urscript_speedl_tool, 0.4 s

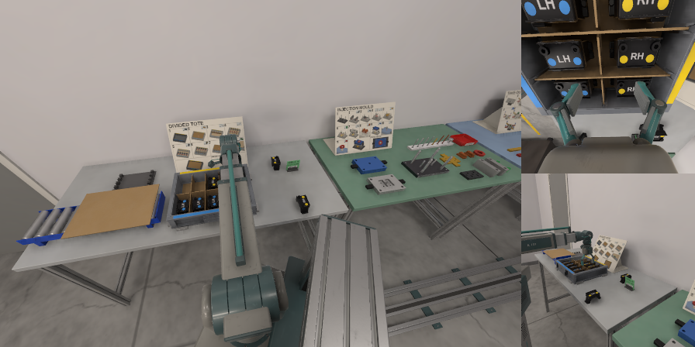R -137 700 664, -1 100 0, -20 0 98, 84. Base. Camera 799, 0 70 71, 100 0 0

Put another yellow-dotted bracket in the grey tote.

speedl(in_tool([-0.246, -0.121, 0.003, 0.00, 0.00, 0.00]), a=5)
rq_move(32)
set_base([0.000, 0.000, 0.000])
